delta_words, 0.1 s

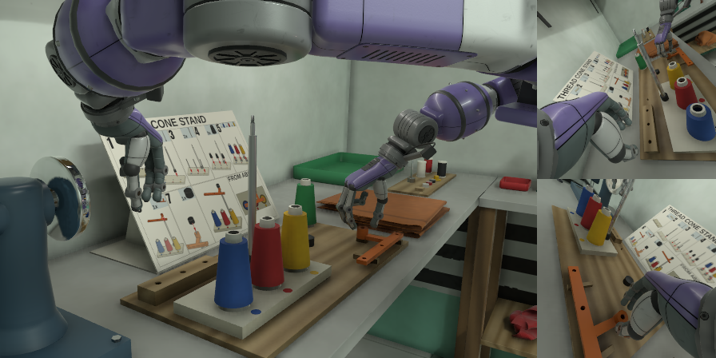R 204 304 983, 0 100 0, -100 0 -9, 30, tips 15 24 124, 24 70 126, 7 70 125, -10 40 66. L -178 178 683, 0 100 0, -17 0 -99, 35, tips 15 -22 124, 24 -72 125, 6 -72 125, -10 -40 66. Base. Camera 360, 0 21 98, 100 -1 0

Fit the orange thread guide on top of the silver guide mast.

R down 12 open 1t500500500i500500500m500500500r500500500 L right 0t500500500i500500500m500500500r500500501 B500500500
